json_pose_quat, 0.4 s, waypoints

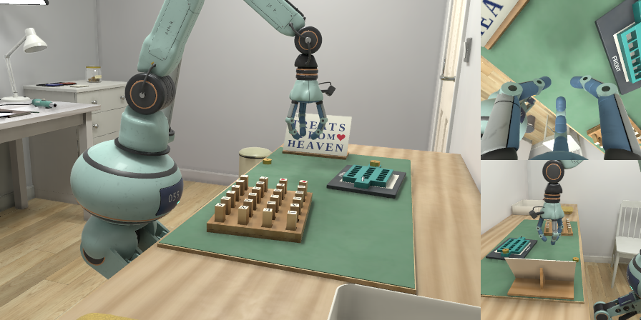R 407 66 106, 2 0 -100, 36 -93 1, 36, tips 0 -26 146, 22 13 147, -23 13 147. Base. Camera 652 -1195 345, -31 92 -24, 94 33 3
{"arm": {"position": [0.407, 0.066, 0.106], "rotation": [0.002, 0.983, 0.186, 0.011], "gripper": 0.036, "thumb": [0.000, -0.026, 0.146], "index": [0.022, 0.013, 0.147], "middle": [-0.023, 0.013, 0.147]}, "base": [0.000, 0.000, 0.000]}

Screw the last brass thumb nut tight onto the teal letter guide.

{"arm": {"position": [0.320, 0.065, 0.105], "rotation": [-0.001, 0.854, 0.520, 0.006], "middle": [-0.023, 0.013, 0.146]}}
